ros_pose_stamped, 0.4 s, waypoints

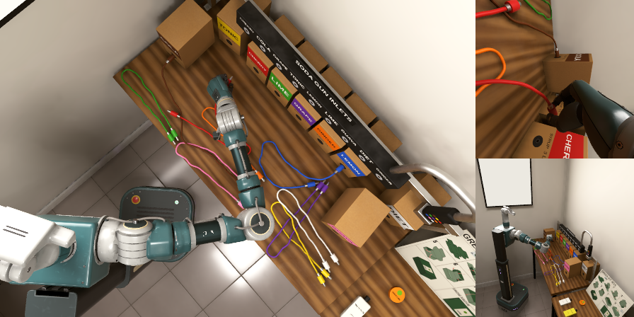R 588 -370 104, 61 -37 -70, 52 85 0, 4, tips 16 33 124, 16 60 126, 6 45 62, -10 43 56, -22 42 51. Base. Camera 218 -422 1338, 9 0 -100, 6 -100 1
pose: {position: {x: 0.5877, y: -0.3702, z: 0.1042}, orientation: {x: 0.251, y: 0.888, z: -0.103, w: 0.371}}
gripper: {position: 0.0040}
thumb: {thumb_x: 0.0159, thumb_y: 0.0334, thumb_z: 0.1240}
index: {index_x: 0.0164, index_y: 0.0599, index_z: 0.1259}
middle: {middle_x: 0.0063, middle_y: 0.0450, middle_z: 0.0624}
ring: {ring_x: -0.0102, ring_y: 0.0432, ring_z: 0.0557}
little: {little_x: -0.0219, little_y: 0.0416, little_z: 0.0506}
base: {forward: 0.0000, left: 0.0000, turn_left: 0.000}

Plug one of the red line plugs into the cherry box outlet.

pose: {position: {x: 0.6240, y: -0.4097, z: 0.0897}, orientation: {x: 0.356, y: 0.851, z: -0.149, w: 0.356}}
gripper: {position: 0.0000}
thumb: {thumb_x: 0.0188, thumb_y: 0.0595, thumb_z: 0.1142}
index: {index_x: 0.0205, index_y: 0.0339, index_z: 0.1148}
middle: {middle_x: 0.0063, middle_y: 0.0451, middle_z: 0.0624}
ring: {ring_x: -0.0107, ring_y: 0.0428, ring_z: 0.0553}
little: {little_x: -0.0215, little_y: 0.0416, little_z: 0.0506}
